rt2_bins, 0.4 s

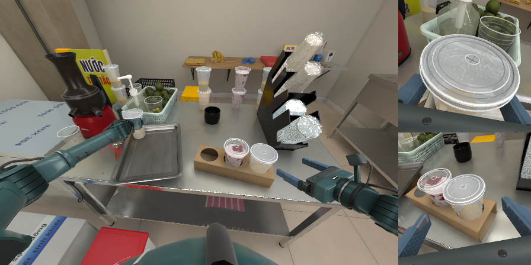R 435 -266 198, 80 45 -39, 49 -87 0, 106. L 712 428 143, 90 24 -37, 26 -97 -2, 88. Base. Head 6 39. Camera 114 9 579, 77 9 -63, 11 -99 0

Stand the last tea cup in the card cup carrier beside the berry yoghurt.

0 128 128 128 128 128 128 10 127 122 154 128 128 123 57 128 128 128 128 128
